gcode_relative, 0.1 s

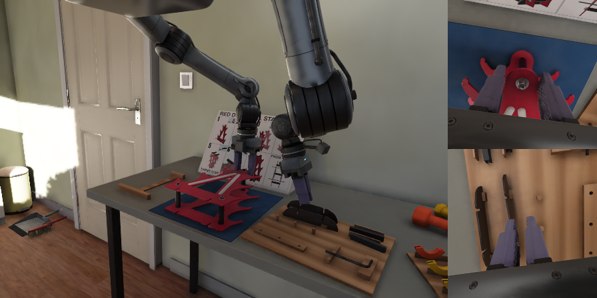R 338 -273 87, 0 -34 -94, -100 1 0, 14. L 463 -10 84, 0 0 -100, -3 -100 0, 45. Base. Camera -415 -477 400, 82 52 -24, 54 -84 4

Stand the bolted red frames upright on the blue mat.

T1 G91 G1 X0.0 Y0.0 Z0.0 A0.0 B0.0 C0.0 S18.0
T2 G91 G1 X0.0 Y0.0 Z0.0 A0.0 B0.0 C0.0 S32.4
